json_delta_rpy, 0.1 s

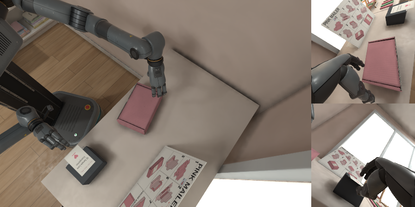R 397 -225 92, 76 -33 -56, 51 -23 83, 30, tips 17 24 123, 26 71 124, 6 70 124, -13 40 67. L 702 131 141, -11 19 -98, -49 84 22, 83, tips 17 3 124, 28 -96 125, 6 -96 125, -17 -96 121. Base. Camera 805 -254 878, -9 37 -92, 97 25 1

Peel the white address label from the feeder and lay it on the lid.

{"right": {"position": {"x": -0.6, "y": -0.2, "z": -0.5}, "grip": 0.33}}
